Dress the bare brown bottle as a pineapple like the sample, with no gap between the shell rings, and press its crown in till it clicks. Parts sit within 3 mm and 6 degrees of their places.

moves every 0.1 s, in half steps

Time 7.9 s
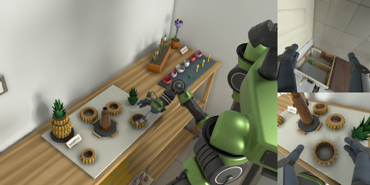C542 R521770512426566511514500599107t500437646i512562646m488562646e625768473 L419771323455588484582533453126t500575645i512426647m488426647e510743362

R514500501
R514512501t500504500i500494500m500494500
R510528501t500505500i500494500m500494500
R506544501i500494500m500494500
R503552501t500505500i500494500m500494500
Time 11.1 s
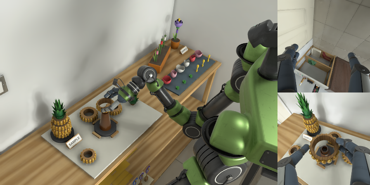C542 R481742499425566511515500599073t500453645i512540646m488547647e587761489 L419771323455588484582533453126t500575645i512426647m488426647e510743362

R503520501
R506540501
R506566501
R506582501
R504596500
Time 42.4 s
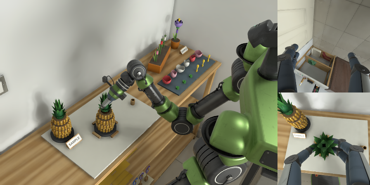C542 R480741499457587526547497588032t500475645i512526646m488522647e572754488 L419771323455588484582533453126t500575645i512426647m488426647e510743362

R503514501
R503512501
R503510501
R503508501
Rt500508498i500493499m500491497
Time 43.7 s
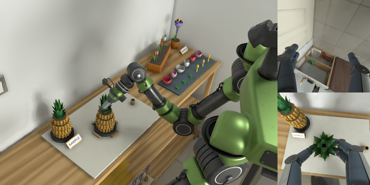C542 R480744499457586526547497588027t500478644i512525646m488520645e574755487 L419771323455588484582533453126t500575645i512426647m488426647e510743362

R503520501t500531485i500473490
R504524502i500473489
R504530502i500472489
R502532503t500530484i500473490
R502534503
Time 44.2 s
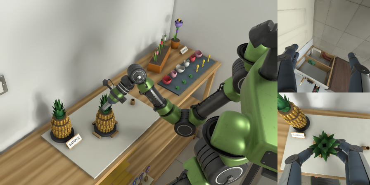C542 R480746499456586526547497588023t500480642i512524645m488517644e575756487 L420771323455588484582533453126t500575645i512426647m488426647e510743362

R501532502
R501534502
R502536503
R502538503t500528487m500476491
R502536503
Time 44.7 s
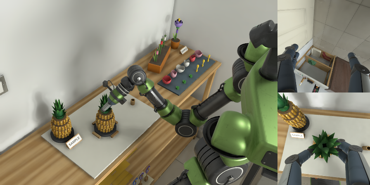C542 R480747499456586527548497588022t500482641i512523645m488518644e576756487 L420771323455588484582534453126t500575645i512426647m488426647e510743362

R502538503
hold
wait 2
R501532502
R501526502
R501520502
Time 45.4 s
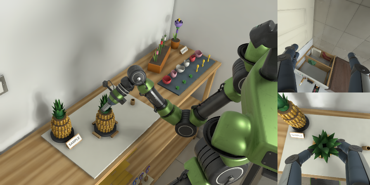C542 R480747499456586527548496588022t500481642i512523645m488518644e576756487 L420771323455588484582533453126t500575645i512426647m488426647e510743362

R504516502
R504510502
R504504502
R504498502
R503492501
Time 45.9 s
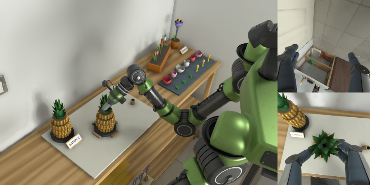C542 R480747499457587526547497588022t500481642i512523646m488517644e575756487 L419771323455588484582533453126t500575645i512426647m488426647e510743362

R501488502
R501484502
R503484501t500525488i500478492m500479492
R503484501t500528485i500475490m500477490
hold
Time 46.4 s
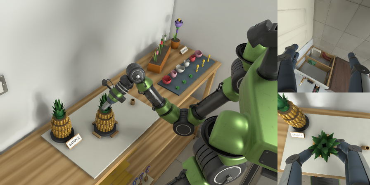C542 R480746499458587526547497588021t500481642i512523646m488517645e574755487 L419771324455588484582533453126t500575645i512426647m488426647e510743362

hold
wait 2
R504496500t500521490i500481493m500482493
R504498500t500508497i500493498m500494498
Rt500499500i500501500m500501500
R504496500t500498500i500502500m500502500
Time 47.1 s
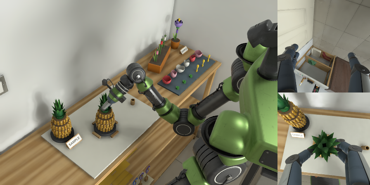C542 R480745499457587526547497588023t500480643i512524646m488518645e574755487 L419771323455588484582533453126t500575645i512426647m488426647e510743362

R504492500t500498500i500503500m500503500
R506490499t500498499i500503499m500504500
R512482497t500487501i500512499m500517501
R519470493t500475501i500522499m500525501
R529450487t500467501i500524500m500526501
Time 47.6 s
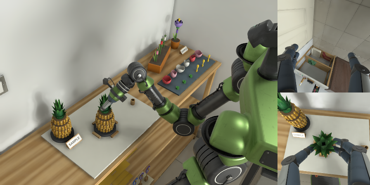C542 R481743499457586526547497588051t500466644i512536646m488532646e573755487 L419771323455588484582533453126t500575645i512426647m488426647e510743362

R537432480t500481500i500515500
R545414474t500493500i500506500m500509500
R549404472m500504500
R548410475t500502501
R538426479
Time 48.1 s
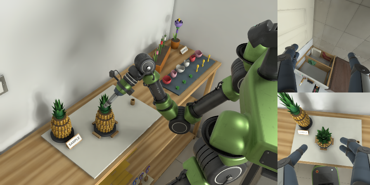C542 R489727494457586526547497588085t500448645i512551646m488550647e567751487 L419771323455588484582533453126t500575645i512426647m488426647e510743362

R527454486
R515476493
hold
hold
hold
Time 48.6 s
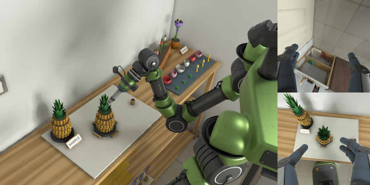C542 R492722492457586526547497588085t500448646i512551646m488550647e564749487 L419771323455588484582533453126t500575645i512426647m488426647e510743362

hold
hold
hold
hold
hold
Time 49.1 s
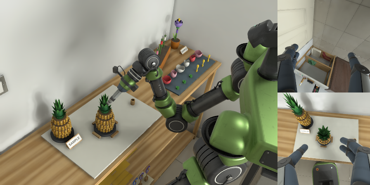C542 R492722492457587526547497588085t500448646i512551646m488550647e564749487 L419771323455588484582533453126t500575645i512426647m488426647e510743362

hold
hold
hold
hold
hold
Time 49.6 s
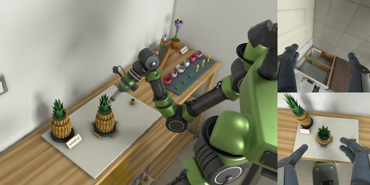C542 R492722492457587526547497588085t500448646i512551646m488550647e564749487 L419771323455588484582533453126t500575645i512426647m488426647e510743362

done
